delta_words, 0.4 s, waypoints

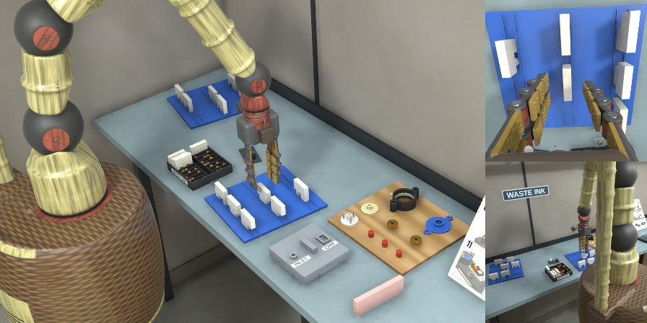R -52 1088 1489, 0 100 0, -87 1 -49, 44. Base. Camera 1171, -5 57 82, 100 9 0

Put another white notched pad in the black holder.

R left 1 down 21 away 1 close 37 B500500500
